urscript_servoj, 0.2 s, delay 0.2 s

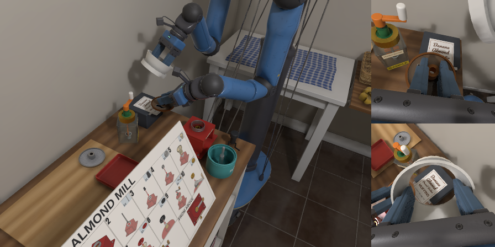R joints -45 14 127 -22 -104 -158, 471 62 1088, 63 12 -77, 19 -98 0, 69. L joints 19 -8 125 48 -88 125, 477 173 1002, 56 -60 -58, -74 -68 0, 20. Torso joints 720. Base. Camera 717 990 1628, -29 -70 -66, -94 33 6
servoj([-0.7847, 0.2364, 2.2084, -0.3766, -1.8196, -2.7613]) # right
rq_move(67) # right
servoj([0.3234, -0.1345, 2.1767, 0.8426, -1.5322, 2.1862]) # left
rq_move(200) # left
set_torso([0.720])
set_base([0.000, 0.000, 0.0000])

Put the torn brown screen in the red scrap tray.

servoj([-0.7874, 0.2375, 2.2074, -0.3789, -1.8200, -2.7603]) # right
rq_move(34) # right
servoj([0.3266, -0.1347, 2.1764, 0.8451, -1.5335, 2.1841]) # left
rq_move(254) # left
set_base([0.011, -0.011, -0.0438])
